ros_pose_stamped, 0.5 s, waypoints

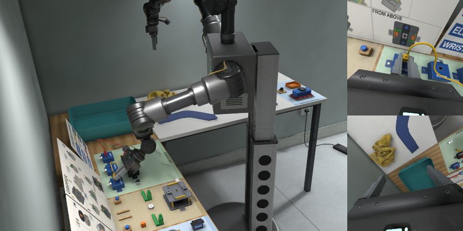R 409 -482 457, 0 0 -100, 0 100 0, 110. L 591 219 54, 76 28 -58, 35 -94 0, 15. Base. Camera 247 1624 1074, 4 -89 -46, -100 -1 -7
right_pose: {position: {x: 0.4088, y: -0.4824, z: 0.4570}, orientation: {x: 0.000, y: 1.000, z: 0.000, w: 0.000}}
right_gripper: {position: 0.1100}
left_pose: {position: {x: 0.5913, y: 0.2193, z: 0.0536}, orientation: {x: -0.876, y: -0.155, z: -0.450, w: 0.081}}
left_gripper: {position: 0.0150}
base: {forward: 0.0000, left: 0.0000, turn_left: 0.000}

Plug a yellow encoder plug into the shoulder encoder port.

right_pose: {position: {x: 0.4097, y: -0.4826, z: 0.4564}, orientation: {x: 0.000, y: 1.000, z: 0.000, w: 0.000}}
left_pose: {position: {x: 0.5916, y: 0.2196, z: 0.0436}, orientation: {x: -0.878, y: -0.156, z: -0.445, w: 0.081}}
left_gripper: {position: 0.0000}
